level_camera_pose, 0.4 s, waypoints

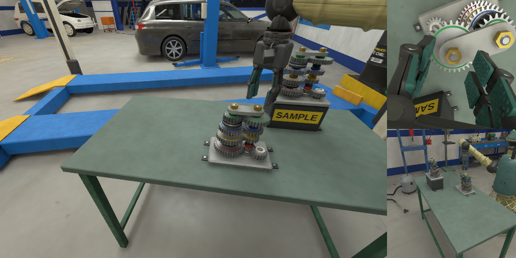R 211 222 496, -1 100 0, -70 0 71, 50. Base. Head -11 35. Camera 481, 0 58 82, 100 0 0
R553555374499600500430500571050 B500500500 E500500

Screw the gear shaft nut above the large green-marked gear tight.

R553541358499600500429500571050
